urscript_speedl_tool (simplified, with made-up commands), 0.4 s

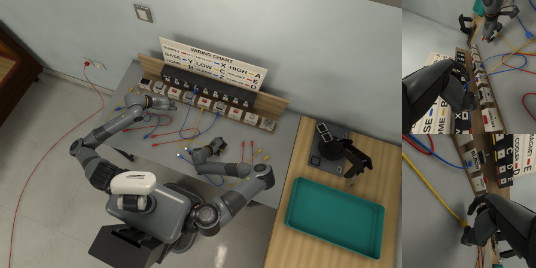R 116 1288 369, 54 84 -11, 41 -15 90, 16, tips 18 24 107, 26 69 109, 6 44 74, -13 41 66. L -178 1102 561, 22 84 49, -97 15 18, 15, tips 18 -24 108, 26 -68 109, 6 -43 74, -13 -40 66. Base. Camera 2108, 0 94 34, 100 0 0

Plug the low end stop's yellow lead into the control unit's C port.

right: speedl(in_tool([0.017, -0.008, 0.033, 0.01, -0.01, 0.02]), a=5)
right: rq_move(234)
right: set_thumb([0.000, 0.013, 0.003])
right: set_index([0.000, -0.019, 0.000])
right: set_middle([0.000, 0.000, 0.000])
right: set_ring([0.000, 0.000, 0.000])
left: speedl(in_tool([0.000, 0.000, 0.000, 0.00, 0.00, 0.00]), a=5)
left: rq_move(214)
left: set_thumb([0.000, 0.000, 0.000])
left: set_index([0.000, 0.000, 0.000])
left: set_middle([0.000, 0.000, 0.000])
left: set_ring([0.000, 0.000, 0.000])
set_base([0.000, 0.000, 0.000])
